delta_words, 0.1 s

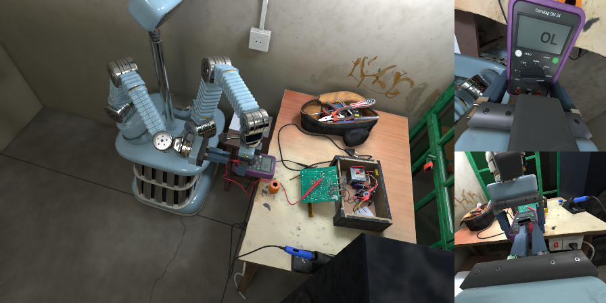R 26 856 578, 97 9 -21, -21 0 -98, 13. L 91 888 584, -7 100 2, -21 0 -98, 85. Camera 1729, 3 82 58, 100 -4 0

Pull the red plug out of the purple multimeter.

R right 12 down 1 near 3 L up 1 tipaway 0 close 10
